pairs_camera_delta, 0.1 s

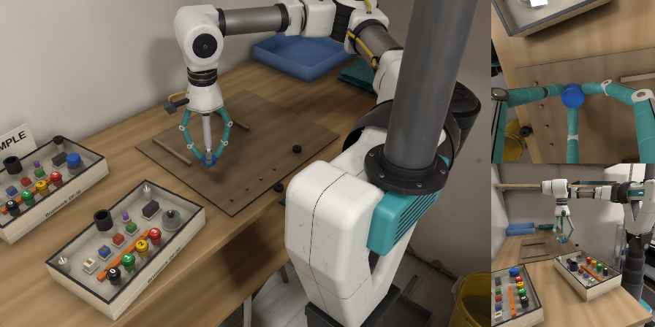R -87 -13 977, 0 77 64, -14 -63 76, 27, tips 0 -19 199, 16 9 199, -18 10 199. Base. Camera 711, 0 -77 -64

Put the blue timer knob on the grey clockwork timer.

position x=-39 y=+37 z=-53 rotation rx=-0.2 ry=-0.2 rz=+0.2 grip=-15 thumb thumb_x=+0 thumb_y=+7 thumb_z=-2 index index_x=-10 index_y=-6 index_z=-4 middle middle_x=+10 middle_y=-6 middle_z=-3
